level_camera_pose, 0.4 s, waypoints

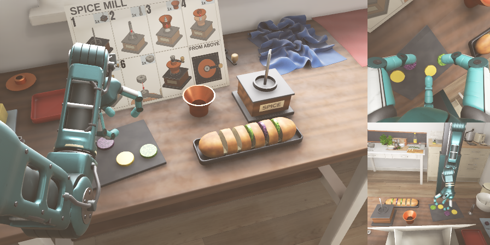R -172 594 618, 26 95 14, 69 -9 -72, 58, tips 0 -38 144, 32 19 143, -32 18 143. Base. Camera 681, -2 70 71, 100 3 0
R457648405526595514569491428058t500500500i500500500m500500500 B500500500

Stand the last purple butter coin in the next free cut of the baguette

R449655405516599505570492429058
